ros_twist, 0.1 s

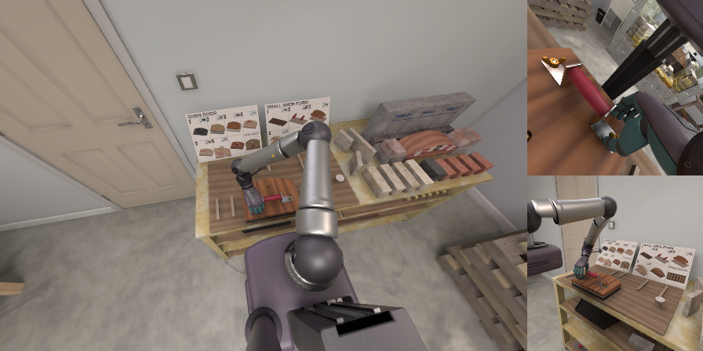R 384 97 859, 0 0 -100, -94 -35 0, 42, tips 15 18 124, 21 75 126, 4 76 126, -13 76 122, -28 78 109. Base. Camera 13 140 1682, 55 -11 -83, -20 -98 0

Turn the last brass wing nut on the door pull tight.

twist: {linear: {x: -0.092, y: -0.004, z: 0.008}, angular: {x: 0.00, y: 0.00, z: -0.12}}
gripper: {position: 0.042}
thumb: {thumb_x: 0.000, thumb_y: 0.000, thumb_z: 0.000}
index: {index_x: 0.000, index_y: 0.000, index_z: 0.000}
middle: {middle_x: 0.000, middle_y: 0.000, middle_z: 0.000}
ring: {ring_x: 0.000, ring_y: 0.000, ring_z: 0.000}
little: {little_x: 0.000, little_y: 0.000, little_z: 0.000}
cmd_vel: {linear: {x: 0.000, y: 0.000}, angular: {z: 0.00}}
